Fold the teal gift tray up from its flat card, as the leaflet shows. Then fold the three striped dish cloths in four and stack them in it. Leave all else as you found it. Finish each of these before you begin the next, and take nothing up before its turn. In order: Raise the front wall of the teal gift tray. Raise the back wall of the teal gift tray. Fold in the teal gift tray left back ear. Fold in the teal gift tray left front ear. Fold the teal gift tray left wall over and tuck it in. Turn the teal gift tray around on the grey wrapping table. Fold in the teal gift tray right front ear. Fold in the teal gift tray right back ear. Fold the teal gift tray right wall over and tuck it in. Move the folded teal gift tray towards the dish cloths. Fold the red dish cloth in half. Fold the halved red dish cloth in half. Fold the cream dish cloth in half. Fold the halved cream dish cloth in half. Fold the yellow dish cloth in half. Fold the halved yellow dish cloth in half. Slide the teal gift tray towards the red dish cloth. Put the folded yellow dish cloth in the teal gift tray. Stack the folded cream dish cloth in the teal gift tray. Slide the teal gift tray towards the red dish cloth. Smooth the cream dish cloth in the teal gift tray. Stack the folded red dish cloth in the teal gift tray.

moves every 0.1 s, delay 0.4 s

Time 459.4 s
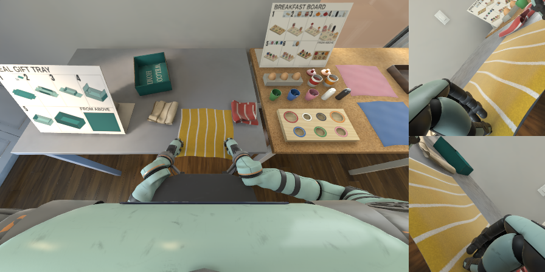C564 R527648306493595530479469593005t512531604i517549605m504549605e606607248 L473647305507595530479531407006t513470605i517451605m503451605e429617206 E500560

R499491498t500493501 L500491499t500502500
R499491497t500499500i500503500m500503500 L499491498t500501500i500497500m500497500
R501493494502500501500t500497499i500508500m500508500 L498494494502500499500t501506500i500492500m500492500
R502496491504500501500t500494499i500511500m500511500 L498497491504500499500t501510500i500489500m500489500
R503498489505501501500 L497498489505500499500
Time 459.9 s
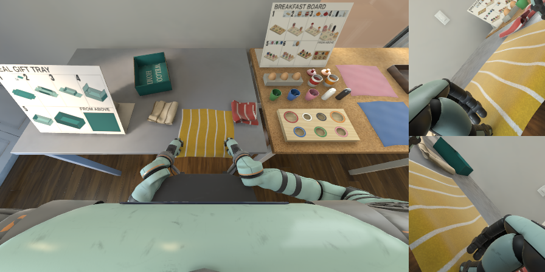C565 R527646305493595530478469593014t513524605i517550605m504550605e606607247 L473646304507595530478531407011t512473605i517450605m503450605e430617205 E500560

R503498489505501501500 L497498489505500499500t500505500
R502498489504500501500 L497499490504500499500
R502498489504500501500e505496492 L497499490504500499500
R503499489504500501500e505496492 L498499490504500499500
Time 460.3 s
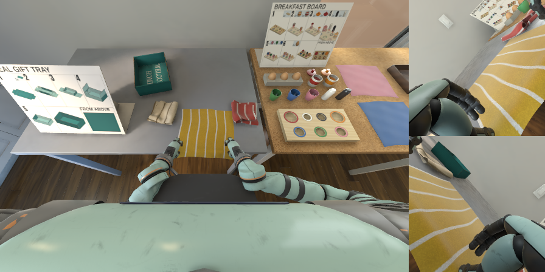C565 R527644302492593535479464591029t513519605i517560605m504560605e607607243 L472644301508593535479536409029t513481605i517440605m503440605e428615200 E500560

R503499489505500501500e505497490 L498499490505500499500
R503498489505500501500 L497499490505500499500
R503499490504500501500t500497500i500503500m500502500 L497499491504500499500t500502500i500498500m500498500
R501502495504500501500m500503500 L498502495505500499500t500503500i500497500m500497500
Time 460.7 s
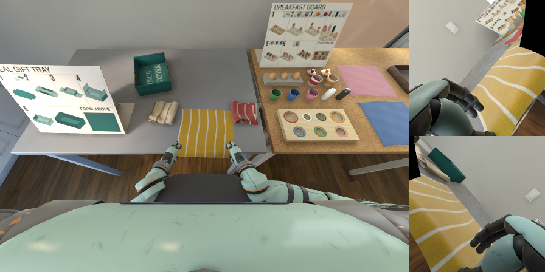C564 R529644297491591541480458589032t513517604i517562605m504562605e609606239 L471644297510591540479541411032t513483605i517438605m503438605e428611194 E500560

R500506499505500501500 L499506499505500499500
R500508500506500501500 L500508501505500499500
R500508500506500501500 L500508500506500499500
R500507500505500502500 L499507500506500498500
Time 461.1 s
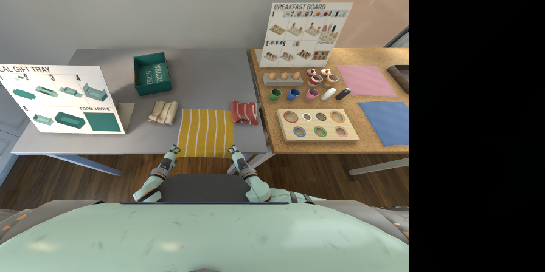C564 R530644293489588547481452586036t513515604i518564605m503563605e611604235 L470644294511587547480548415035t513484605i517437605m503437605e429607188 E500560

R500507500505500502500 L499507500505500498500
R500508500505500501500 L500508500505500499500
R500507500505500501500 L500508500505500499500
R499505501 L499506501
